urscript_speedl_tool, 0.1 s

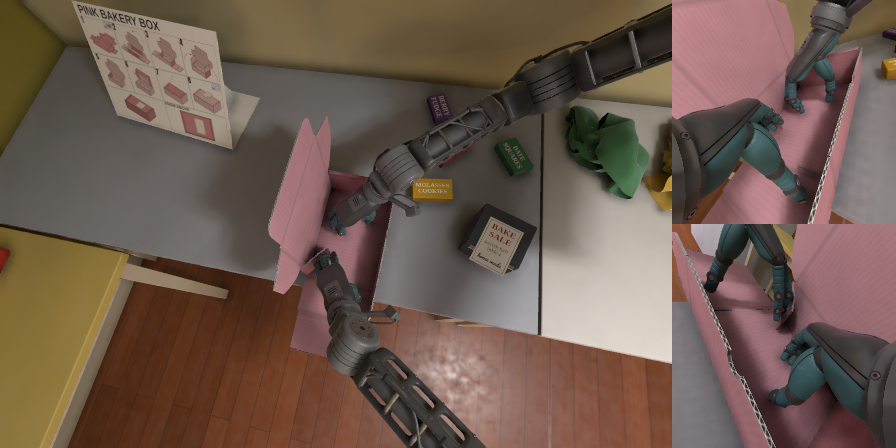R -16 747 243, -1 100 0, -94 0 -35, 51, tips 15 13 125, 21 80 125, 4 79 125, -12 80 122. L -43 729 110, 10 97 22, 53 14 -84, 96, tips 15 12 123, 22 -107 124, 4 -106 126, -12 -107 121. Base. Camera 1545, -8 95 31, 100 9 0

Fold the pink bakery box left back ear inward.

speedl(in_tool([0.000, 0.000, 0.000, 0.00, 0.00, 0.00]), a=5) # right
rq_move(123) # right
set_thumb([0.000, 0.000, 0.000]) # right
set_index([0.000, 0.000, 0.000]) # right
set_middle([0.000, 0.000, 0.000]) # right
set_ring([0.000, 0.000, 0.000]) # right
speedl(in_tool([-0.009, -0.057, 0.013, 0.02, 0.02, 0.01]), a=5) # left
rq_move(0) # left
set_thumb([0.000, 0.000, 0.000]) # left
set_index([-0.008, 0.005, -0.009]) # left
set_middle([0.000, 0.000, 0.000]) # left
set_ring([0.000, 0.000, 0.000]) # left
set_base([0.000, 0.000, 0.00])
